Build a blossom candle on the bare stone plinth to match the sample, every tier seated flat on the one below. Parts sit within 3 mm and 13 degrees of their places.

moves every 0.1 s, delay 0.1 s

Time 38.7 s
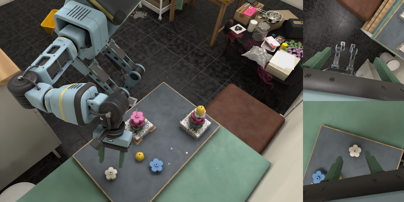C555 R473691313490589456402500522056e406652362 L537628453500600500458500409110e545609520

R496519493
R499509498
hold
R500500500500499500500
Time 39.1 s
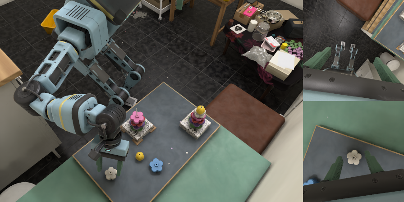C555 R471697310491589455402500521056e406665362 L537628453500600500458500409110e545609520

hold
hold
R501507500
R501513500
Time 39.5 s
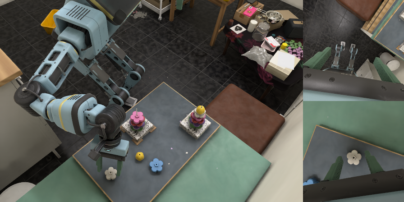C555 R471697310491589455402500520056e406665362 L537628453500600500458500409110e545609520

R500516500
R500514500
R500510500
R500505500500500500477
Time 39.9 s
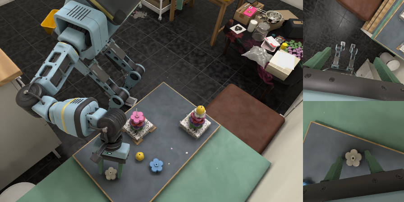C555 R471703310491589455402500520056e406669362 L537628453500600500458500409110e545609520

hold
R500499500
hold
hold
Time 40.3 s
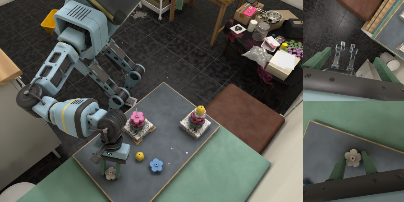C555 R471704310491589455402500520041e405669363 L537628453500600500458500409110e545609520

hold
R501491501500500500490
R502482503
R506470513500502500500
R511462524500504500500e504442498
